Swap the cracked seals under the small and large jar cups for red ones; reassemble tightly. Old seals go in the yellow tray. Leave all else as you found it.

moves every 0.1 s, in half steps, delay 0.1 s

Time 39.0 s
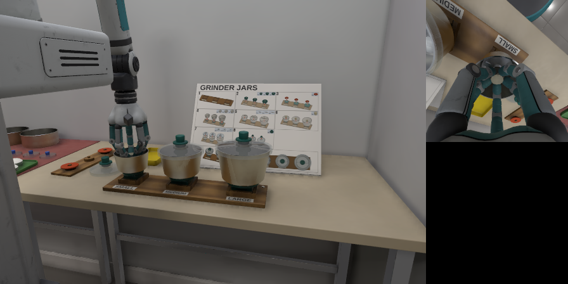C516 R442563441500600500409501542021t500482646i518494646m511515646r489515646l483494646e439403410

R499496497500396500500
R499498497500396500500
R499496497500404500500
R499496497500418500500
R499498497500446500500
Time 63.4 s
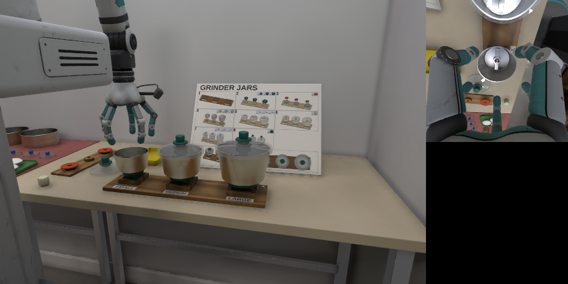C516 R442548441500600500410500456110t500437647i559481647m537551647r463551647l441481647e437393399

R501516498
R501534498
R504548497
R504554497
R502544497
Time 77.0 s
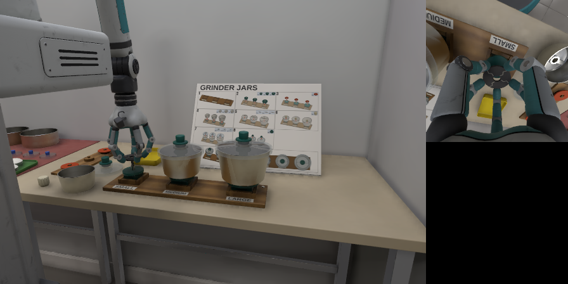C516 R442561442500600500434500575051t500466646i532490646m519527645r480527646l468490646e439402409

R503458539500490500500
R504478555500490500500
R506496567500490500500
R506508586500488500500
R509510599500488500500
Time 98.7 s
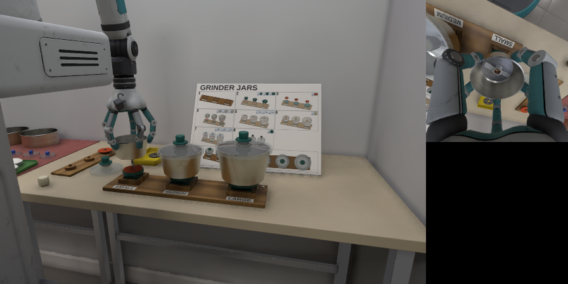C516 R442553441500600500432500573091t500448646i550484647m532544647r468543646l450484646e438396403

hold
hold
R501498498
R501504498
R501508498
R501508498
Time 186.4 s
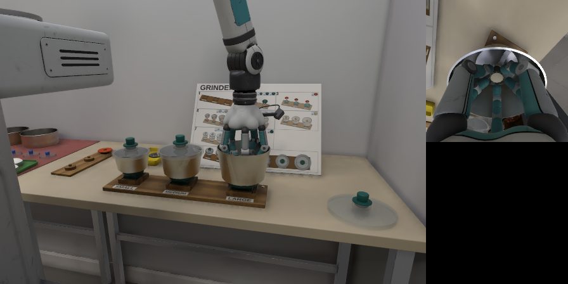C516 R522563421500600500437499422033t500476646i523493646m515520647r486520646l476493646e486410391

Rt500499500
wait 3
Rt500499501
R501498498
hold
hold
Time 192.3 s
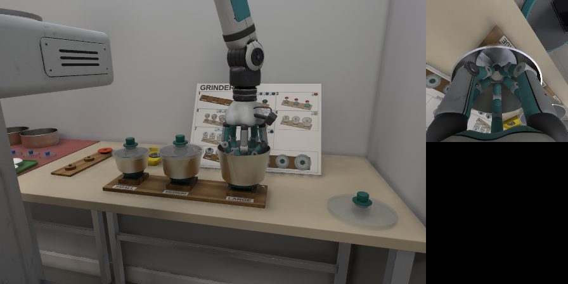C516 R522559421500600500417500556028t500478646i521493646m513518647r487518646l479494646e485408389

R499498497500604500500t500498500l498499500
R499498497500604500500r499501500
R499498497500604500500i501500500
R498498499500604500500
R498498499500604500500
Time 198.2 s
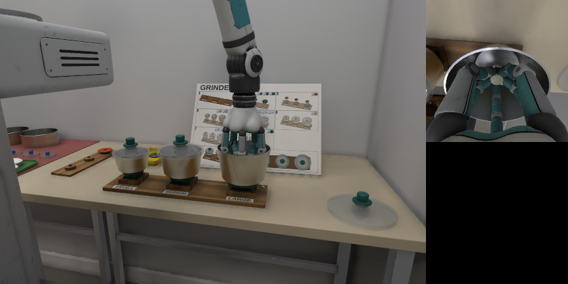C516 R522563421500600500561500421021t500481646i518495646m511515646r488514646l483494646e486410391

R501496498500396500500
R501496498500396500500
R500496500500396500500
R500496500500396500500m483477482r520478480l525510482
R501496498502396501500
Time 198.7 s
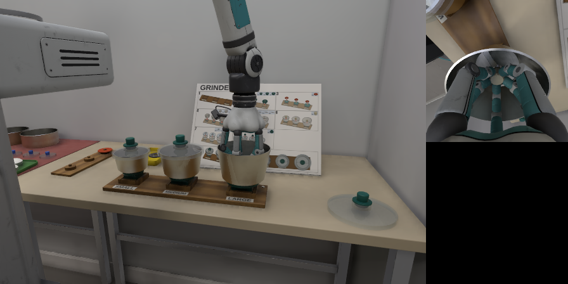C516 R522563421500600499600500507021t500481646i518494646m511515646r488514646l483494646e486410391

R501496498502396501500
R500496500500396500500
R500496500501396498500
R498496499500396500500
R498496499500396500500
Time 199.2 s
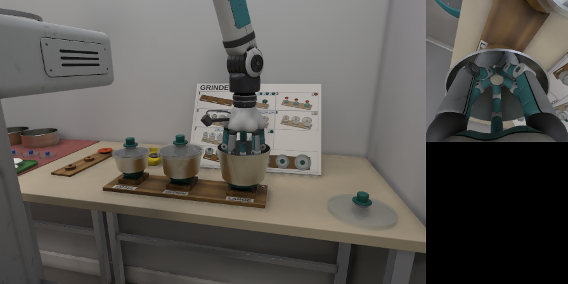C516 R522563421500600500549500587021t500481646i518494646m511515646r489514646l483494646e486410391

R500496500500396500500
R499496497500396500500
R499496497500396500500
R498496499500396500500
R499496497500396500500
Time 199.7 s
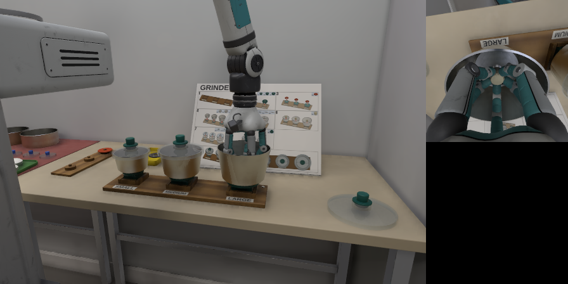C516 R522563421500600500455500589021t500481646i518494646m511515646r489515646l483494646e486410390

R499496497500396500500i473507481m482478481r520478480l525510482
R499496497500400500500
R499496497500410500500
R499496497500426500500
R499496497501458498500
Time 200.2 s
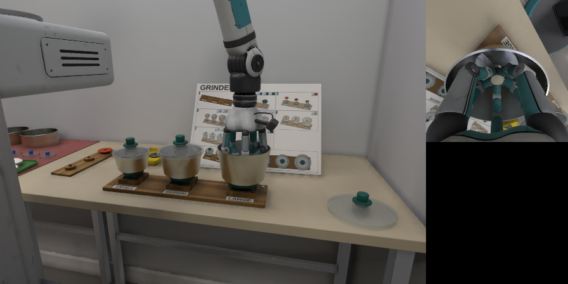C516 R522563421499600500402499520021t500481646i518494646m511515646r489515646l483494646e486410391

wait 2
Ri474506483m483479483r519479482l524509484
Rt500509495i487503493m491489493r510489493l512505493
R501494498t500499500i499500500m500499500r500499500l501500500
R501488498i501500500m500501500r500501500l499500500
R499482497500506500500
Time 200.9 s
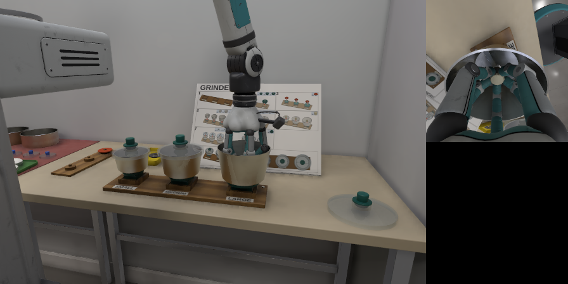C516 R522563421500600500400500508024t500480646i519494647m512516647r488516648l481494646e486410390

R498480499500532500500t500500499i500500499m500500499r500500499l500500499
R498482499500562500500t500499500i501499499m500500499r500500499l499500499
R498490499500584500500t500497500i503499500m502502499r498502499l497499500
R499498497500598500500t500497501m502503500r497504500
R498500499500602500500t500497501i503499501r498503500l497499501
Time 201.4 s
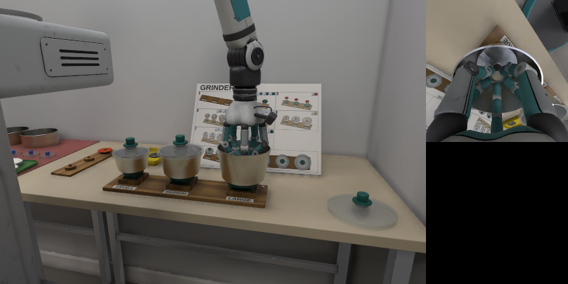C516 R522559421500600500417500555028t500478646i521493646m513518646r487518647l480494646e485408389

R498498499500604500500
R498498499500604500500t500498500m501501500l498499500
R499498497500604500500
R499498497500604500500l499499500
R498498499500604500500
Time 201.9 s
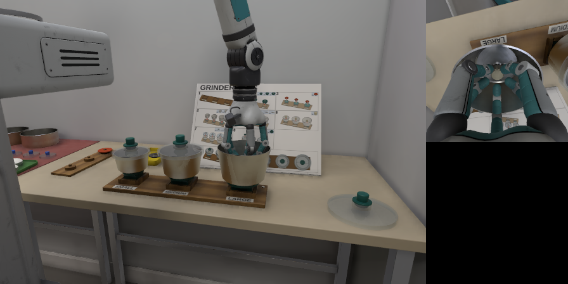C516 R523559421500600500500500600034t500475646i523493647m515520646r485520647l477493646e485408389

R498498499500604500500
R498498499500604500500
R499498497502604501500
R499500497500604500500
R499500497500604500500
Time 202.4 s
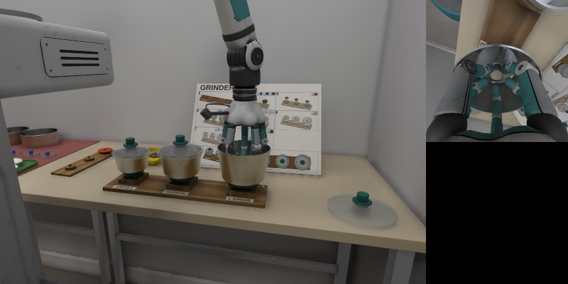C516 R522559421500600500583500556034t500475646i523493647m515520646r485520647l477492646e485408389

R498498499501602498500
R498498499501602498500
R498498499500604500500
R498498499500604500500
R499498497500604500500
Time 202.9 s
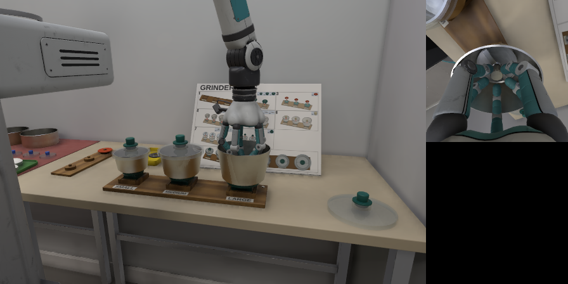C516 R522559421500600500593500462034t500475646i523493647m515520646r485520647l477492646e485408389

R499498497500604500500
R499498497500604500500
R498498499500604500500
R498498499501604498500
R498498499501604498500
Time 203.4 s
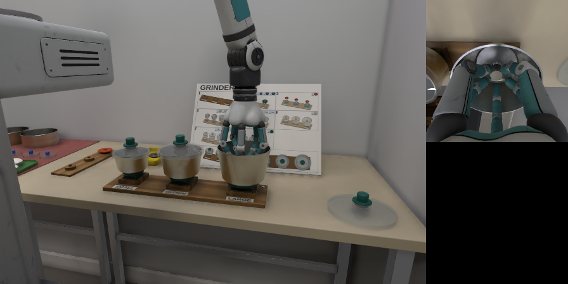C516 R522559421500600499520499402034t500475646i523493647m515520646r485520647l477492646e485408389

R498498499500602500500
R499498497500594500500
R499500497500580500500
R498506499500550500500
R498514499
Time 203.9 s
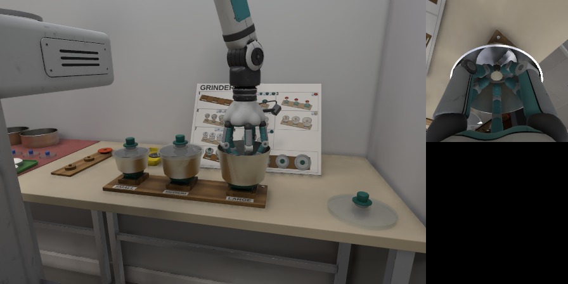C516 R522560421500600500440500420034t500475646i523493647m515520646r485520647l477492646e485408390

R498516499
R498512499500500500500
hold
R501500498
hold
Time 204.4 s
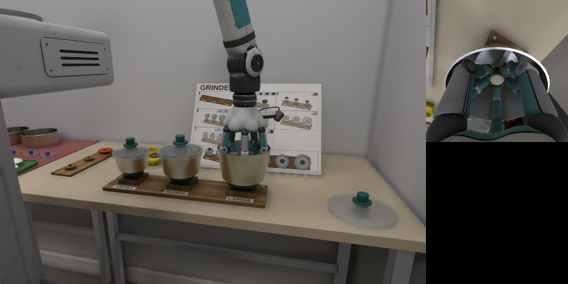C516 R522563421500600499437499422034t500475646i523493647m515520646r485520647l477492646e486410391

hold
R498498499501500498500i499500500r501499500
R498496499t500504500i496501500m498497500r503496500l503501500
Ri495501500l504502500
R499498497500494500500t500504500i495501500m497497500r503496500
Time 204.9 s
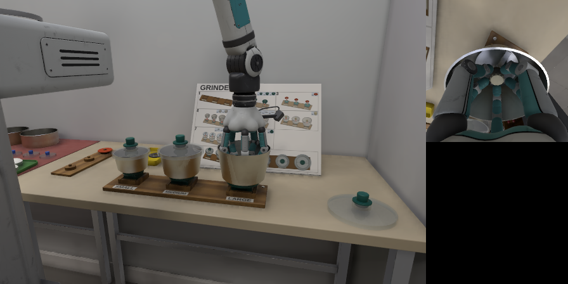C516 R522563421500600500437500422030t500477646i521493647m514519646r487518647l478492646e486410391

R499500497500468500500t500504500i495502500m497496500r501499500l504502500
R498498499500438500500t500504500i495502499l504501500
R498498499502416501500t500499500i498500499m500499500r502498499l501500500
R499500497502402501500t500507496i488503493m493491494r509489493l511503494
R499500497500398500500t500515491i478506485m487482486r516480485l521507486
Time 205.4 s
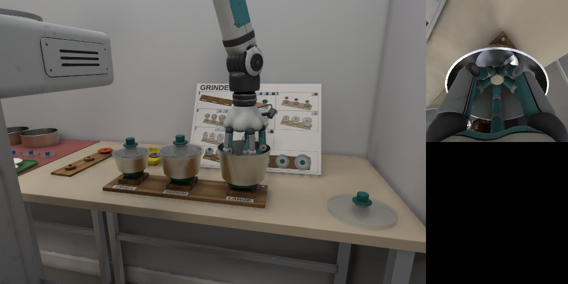C516 R522563421500600501483501402026t500480647i518494647m512517647r487517647l480493647e486410390

R498498499500396500500t500521487i471509479m483477480r520475479l528510480
R498498499500396500500t500520488i472509480m484478482r519477480l527510481
R499496497500396500500
R499496497500396500500
R499496497500396500500i472508481l526510482
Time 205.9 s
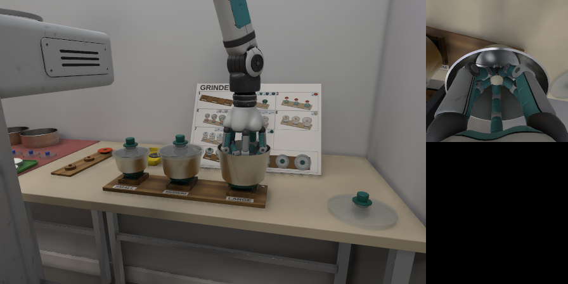C516 R522563421500600500572500431021t500481646i517495646m511515645r488515646l482494646e486410390

R499496497500396500500
R501496498500396500500
R501496498500396500500
R501496498502396501500
R501496498502396501500
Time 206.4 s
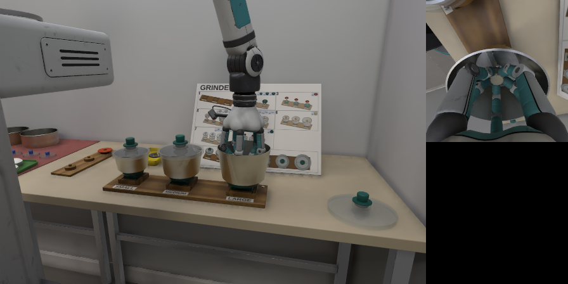C516 R522563421500600500598501522021t500481646i517495646m511515645r488515646l482494646e486410390

R501496498500396500500
R501496498501396498500
R501496498501396498500
R501496498500396500500
R500496500500396500500
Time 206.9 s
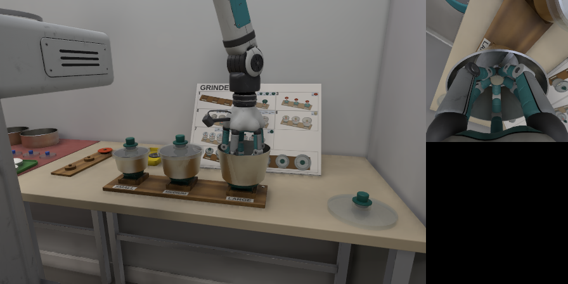C516 R522563421500600500536500593021t500482646i517495646m511515645r488515646l482494646e486410390

R500496500500396500500
R500496500501396498500m483479483r519478482
R500496500501396498500
R500496500500396500500
R500496500500396500500
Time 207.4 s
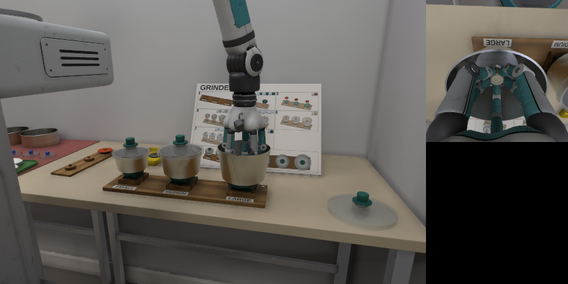C516 R522563421500600500443500582022t500482645i517495646m511515645r488515646l482494646e486410391

R500496500500398500500
R500496500501406498500
R500496500501420498500
R500496500500450500500
R500496500500480500500
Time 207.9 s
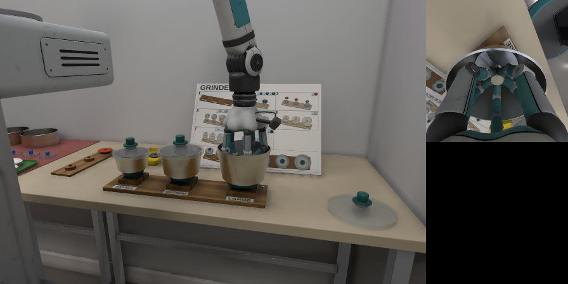C516 R522563421500600500401500512022t500482645i517495646m511515646r488515646l482494646e486410391

Ri471507480m482479482r519478481l526509482
hold
Rt500516491i475506484m485482486r517480485l522507486
Rt500507497i489503495m493492495r507491495l510503495
R498494499t500499500i500501500m500500501r500500501l500501500
R498490499i501500500m500501500r500501500l499500500
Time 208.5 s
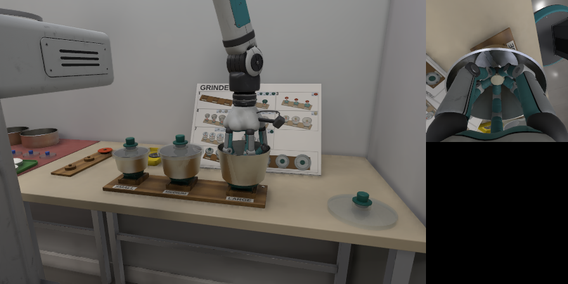C516 R522562421500600500400500508024t500481646i518494647m512516646r488516647l482494646e486410390

R498484499500504500500m500500499r500500499
R498482499500526500500t500500499i500500499m500500499r500500499l500500499
R498482499500556500500t500498499i501499499m500501499r499501499l498499499
R499488497500580500500t500497500i502499499m501502499r498502500
R499496497500596500500i504498500m501502500r498503500l497499501
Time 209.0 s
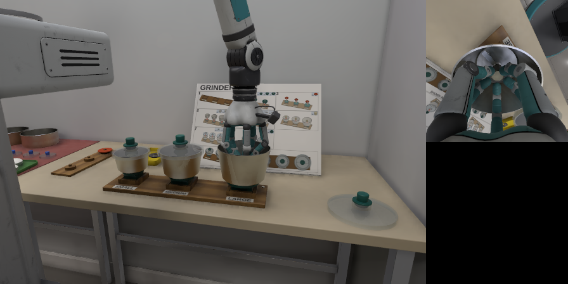C516 R522559421500600500410500544028t500478645i520494646m513517646r487517647l480494645e484407389

R498500499500602500500t500498501m501502500l497499501
R498498499500604500500t500498501m501502501
R499498497500604500500
R499498497500604500500r500501500
R498498499500604500500t500499500
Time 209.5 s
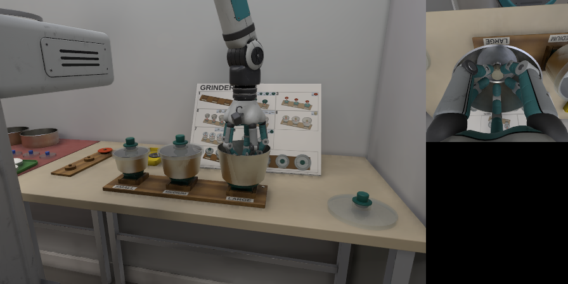C516 R523559421500600499486501599033t500476646i523492646m514520646r485520647l477493646e485407389

R498498499500604500500
R498498499500602500500
R499498497500602500500
R499500497500604500500
R499500497500604500500
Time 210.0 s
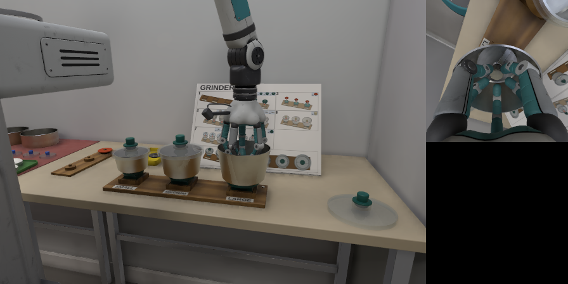C516 R522559421499600499574501567034t500475646i523492646m514520646r485520647l477493646e485408389

R498498499500604500500
R498498499500604500500
R498498499501604498500
R499498497501604498500
R499498497500604500500
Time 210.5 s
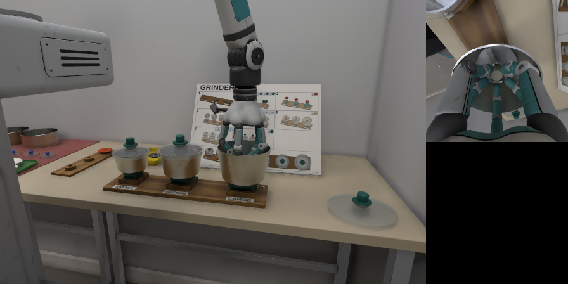C516 R522559421500600500597500476034t500475646i523492646m514520646r485520647l477493646e485407389

R498498499500604500500
R498498499500604500500
R498498499500604500500
R499498497500604500500
R499498497500602500500
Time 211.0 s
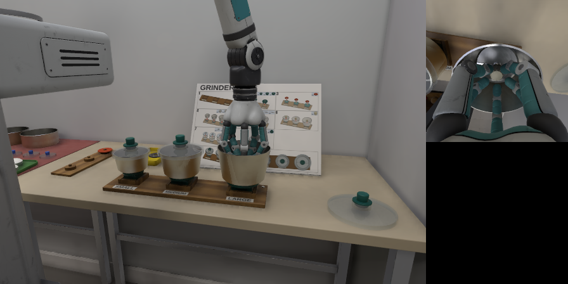C516 R522559421500600500534500406034t500475646i523492646m514520646r485520647l477493646e485407389

R498498499500602500500
R498498499501604498500
R498498499501596498500
R498498499500584500500
R498504499500558500500
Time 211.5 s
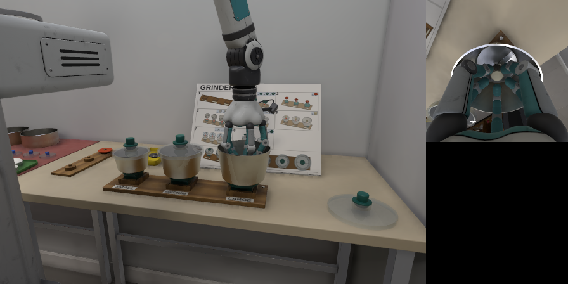C516 R522559421500600500446501416034t500475646i523492646m514520646r485520647l477493646e485407389

R499514497500524500500
R499516497
R500512500500500500500
R498506499
hold
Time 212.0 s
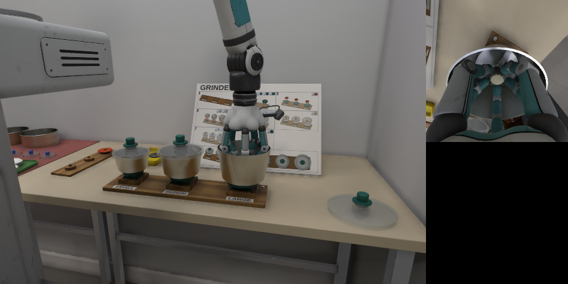C516 R522563421500600500437500422034t500475646i523492646m514520646r485520647l477493646e486410390

hold
Rr500499500
Rt500503500i497501500m498497500r502497500l503501500
Rt500504500i496502500m497496500r503496500l504501500
Rt500504500i496502500m497496500r503496500l504501500
Rt500504500i495502500m497496500r503496500l504501500
Rt500504500i495501500m500499500r501499500l505501500
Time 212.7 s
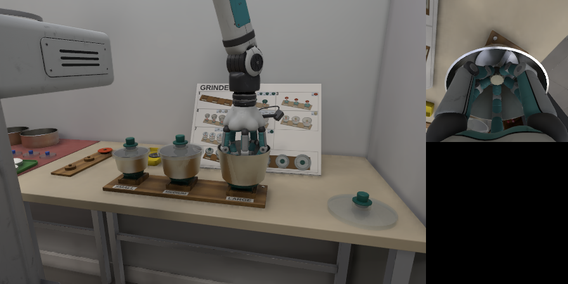C516 R522563421500600500438500422026t500479647i520494647m512517647r488517647l480494647e486410390

Rt500501500i499500500m499499499r501498499l501500500
Rt500508495i488504493m492489492r508489492l512504493
Rt500515491i478507486m485480485r515480485l522507486
Rt500520488i472509480m482475480r518475480l528509480
hold
Rr518477481
Rm482478482
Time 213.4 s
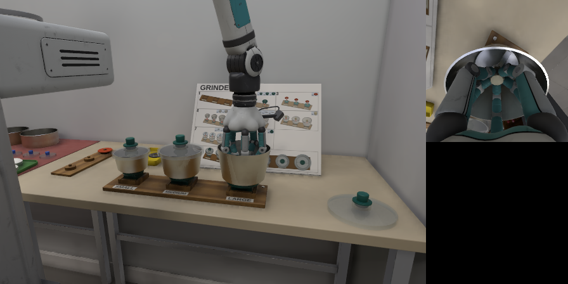C516 R522563421500600500438500422021t500481646i517494646m511515646r489515646l482494646e486410390

R500496500500480500500
R500496500500450500500
R500496500500424500500
R498496499500408500500
R498496499501398498500
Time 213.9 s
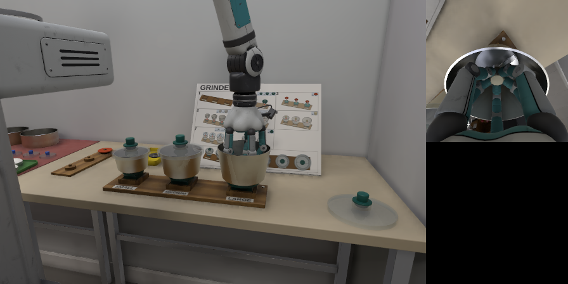C516 R522563421500600500484500401021t500481646i517495646m511515646r488515646l482494646e486410390

R499496497500396500500
R501496498500396500500
R501496498502396501500
R499496497502396501500
R498496499500396500500
